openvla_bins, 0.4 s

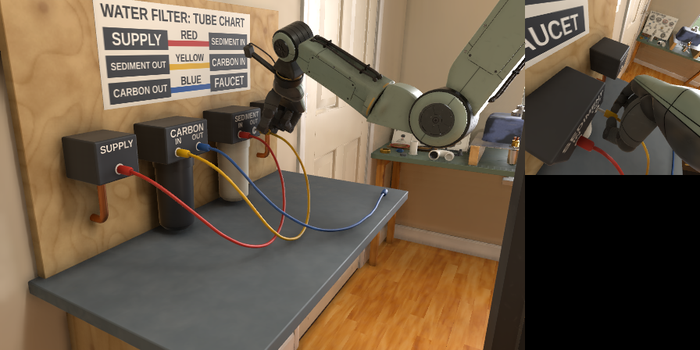R 11 -100 1072, -41 87 28, 45 -8 89, 2, tips 23 40 129, 24 69 131, 8 54 76, -13 51 68. Base. Camera 1251, 0 -96 -29

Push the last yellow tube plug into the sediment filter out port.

123 128 131 128 128 128 0 128 128 128 128 128 128 128 128 128 128 128 128 128 128 128
